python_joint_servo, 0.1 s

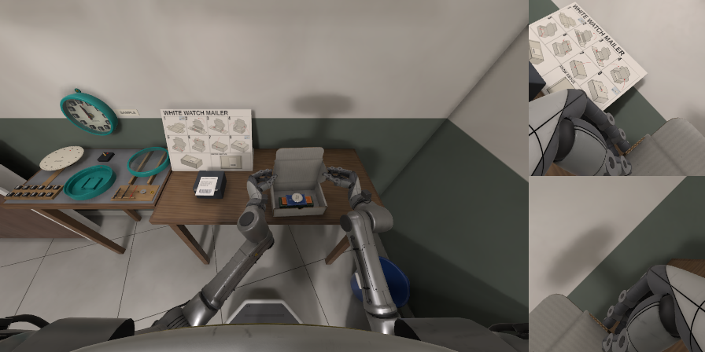R joints -6 11 -4 120 20 -31 75, 602 -253 961, 64 75 -18, 76 -65 0, 5, tips 16 37 135, 26 59 136, 6 58 135, -12 52 130. L joints 2 1 -41 100 -61 -40 146, 592 -28 960, 71 -68 -17, -69 -72 0, 5, tips 16 -38 136, 26 -60 136, 7 -59 135, -11 -53 130. Torso joints 783. Base. Head 0 49. Camera 131 -1 1479, 66 0 -75, 0 -100 0
right.servo_j([-0.106, 0.190, -0.065, 2.089, 0.357, -0.544, 1.311])
right.gripper.move(0.005)
right.move_thumb(0.016, 0.037, 0.135)
right.move_index(0.026, 0.059, 0.136)
right.move_middle(0.006, 0.058, 0.135)
right.move_ring(-0.012, 0.052, 0.130)
left.servo_j([0.042, 0.020, -0.712, 1.749, -1.064, -0.701, 2.556])
left.gripper.move(0.005)
left.move_thumb(0.016, -0.038, 0.136)
left.move_index(0.026, -0.060, 0.136)
left.move_middle(0.007, -0.059, 0.135)
left.move_ring(-0.011, -0.053, 0.130)
torso.move(0.783)
base.move(0.000, 0.000, 0.000)
head.move(0.000, 0.850)

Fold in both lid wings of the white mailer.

right.servo_j([-0.121, 0.155, -0.091, 2.095, 0.290, -0.535, 1.343])
right.gripper.move(0.007)
right.move_thumb(0.016, 0.037, 0.134)
right.move_index(0.026, 0.064, 0.135)
right.move_middle(0.006, 0.062, 0.135)
right.move_ring(-0.012, 0.057, 0.131)
left.servo_j([0.036, -0.015, -0.725, 1.725, -1.109, -0.713, 2.573])
left.move_thumb(0.016, -0.039, 0.134)
left.move_index(0.025, -0.062, 0.135)
left.move_middle(0.007, -0.061, 0.134)
left.move_ring(-0.011, -0.057, 0.131)
